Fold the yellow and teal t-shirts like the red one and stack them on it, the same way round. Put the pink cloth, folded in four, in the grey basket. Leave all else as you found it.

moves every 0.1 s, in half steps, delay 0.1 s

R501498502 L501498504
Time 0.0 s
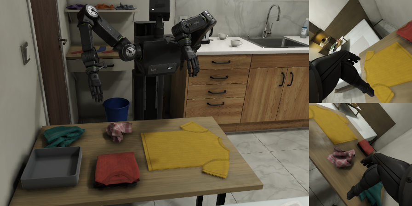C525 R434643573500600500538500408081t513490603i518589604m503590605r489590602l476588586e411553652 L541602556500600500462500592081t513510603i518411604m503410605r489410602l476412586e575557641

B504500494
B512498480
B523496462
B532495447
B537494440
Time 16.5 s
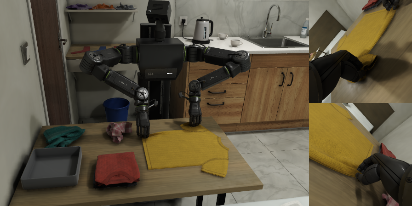C525 R495681543500600500515500401001t514536602i518549604m503550604r490547602l476549592e426601580 L556682572500600500506500600000t513463601i517452604m504451604r490452602l477451592e624604613

Rt502516492 Lt502485493
Rt502515493r500499500l500499500 Lt502486494i500511497r500501500
Rt501514494i500489497 Lt502488495i501510497r500501500l500501500
Rt502520490i500486495m501493498 Lt503481490i500514495m500504498r500502500
Rt503522488i500484494l500499500 Lt504477488i500516494m500506498l500502500
Rt503523487i500484493m501492497r500499500 Lt504477487i499516493
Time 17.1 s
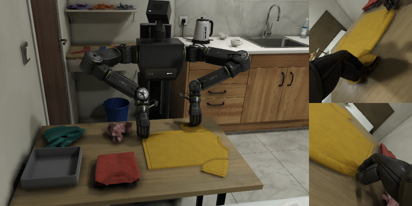C525 R495681542500600500515500401000t514536602i516549605m503549604r490545602l476548592e426601580 L556681572500600500506500600000t513463602i517452605m503453604r490455602l476453592e623604613

Rt503524487l500498500 Lt504477487r500501500
Ri500483493 Lt503477487i496516493m501506497r500502500l500501500
Rr500499500
Rm500492497 Ll500501500
Lm500507497
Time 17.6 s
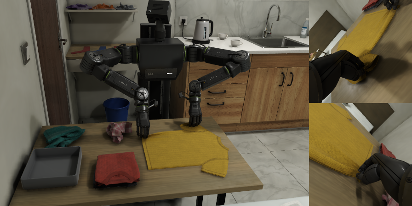C525 R495681542500600500515500401000t512537602i514550605m504549605r490544602l476546592e426601580 L556681572500600499506501600000t513461602i521454605m504453604r490458602l476455592e623604613

R498502501
Ll501501500
Rt504525486
Rr500499500
Ri503482493
hold
Rm500492496l500499500 Lm501508497
hold
Rm500491496 Lt503477487
Li495516493r500501500
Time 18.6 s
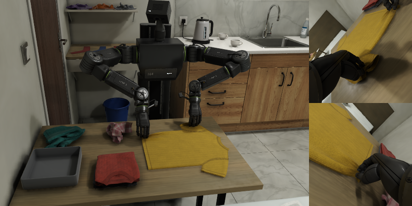C525 R495681542500600500515500401000t514537602i517549605m503548605r490543602l476545592e426601580 L556681572500600499506501600000t513460602i522454605m504454605r490458602l477457592e623604613

hold
Li496517492l500501500
hold
Li500519491
Ri500482492
hold
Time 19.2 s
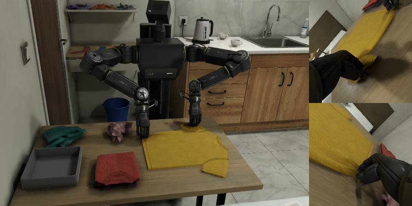C525 R495681542500600500515500401000t514537603i517549605m503548605r490543602l476545592e426601580 L556681572500600499506501600000t511460602i518453606m504453606r490459602l477458592e623604613

hold
hold
hold
Rr500499500
hold
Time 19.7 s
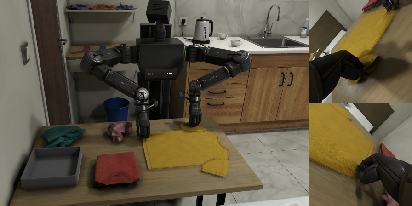C525 R495681542500600500515500401000t513538602i520547605m503548605r490543602l476545592e426601580 L556681572500600499506501600000t511460602i519453606m504453606r490459602l477458592e623604613

hold
L500500500
R500500500 L500496500
R500496500503500501500 L499486498503498501500m500510495
R499492498 L501476496i497518492
R499488498504500501500 L502464493504496501500
R501484497504500501500 L502456489504496499500e496464499
R501480496506500500500t504524486l501499500 L503452484506494500500r500501500e494458500
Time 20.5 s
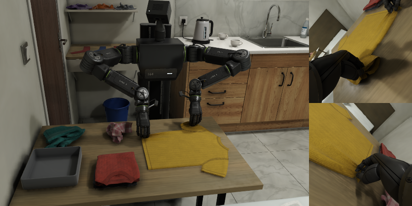C525 R495681542500600501515501401000t513538602i521547605m503548605r490542602l476545592e426600580 L556678571500600501505499600000t511460602i520454606m504452606r490459602l477458592e624602613

R502478493506500500500e508478499 L502448476506494500500
R501478491506500500500e506480500 L504448469506492500500
R500478489507500502500 L506446464506492500500
R500480489507500502500 L509450459506490500500
R502482489507500502500 L508456455508490499500
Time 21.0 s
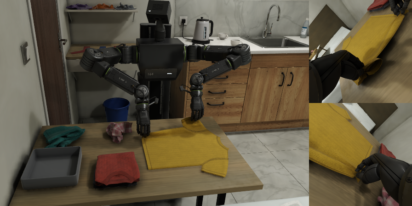C525 R495677540499600505515505401000t513538602i521547605m503548605r490542602l477544592e427596580 L557669566500600505500495600000t511460602i520454606m504452606r490460602l477458592e622594613

R504484488507500502500 L508462451508490499500
R504484486509500501500 L508468449508490499500
R501486485509500501500 L509472446507490502500
R501486485509500501500 L509474446507488502500
R501490485509500501500 L511480445507488502500
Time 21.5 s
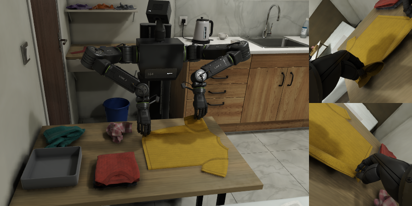C525 R495674537498599511515511402000t513538602i521547605m503548605r490542602l477544592e428594580 L558662556499599511494489599000t511460602i520454606m504452606r490460602l477458592e619590611

R502490487 L509484446506490500500
R502494489506500500500 L507488453506492500500e476494479
R502494489504500501500 L508492461506494500500e476494481
R502496493504500501500 L505494473504494501500
L504496482
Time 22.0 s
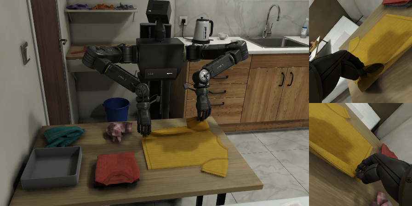C525 R496672535498599516515516402000t513538602i521547605m503548605r490542602l477544592e430593579 L560659546498599516487484598000t511460602i520454606m504452606r490460602l477458592e615589608

hold
R500498500 L501498496
hold
hold
hold
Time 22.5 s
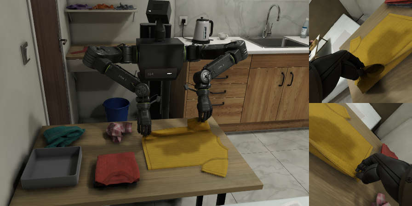C525 R496672534498599517515517403000t513538602i521547605m503548605r490542602l477544592e430593579 L561658543497599517486483597000t511460602i520454606m504452606r490460602l477458592e614588607

hold
L500500500
R500496500503500501500 L501500496
R501494496507500502500 L502500487503498501500
R502492493509500501500 L504500480504498501500
R500490489513500502500 L505504471504496501500
R502488487516500503500 L506508464506494500500
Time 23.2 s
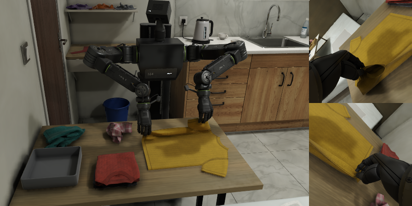C525 R496671533497598520515521403000t513538602i521547605m503548605r490542602l477544592e431593579 L561659541497598518485481597000t511460602i520454606m504452606r490460602l477458592e613589606

R502490482518500504500 L506512458507494502500t505477487
R504492480520500504500e531502487 L508514455509494501500
R504496480522500503500 L507518453507494502500
R504500480524500502500 L508522455509492501500l500501500
R504504480527500503500 L508528457510492503500t505477486
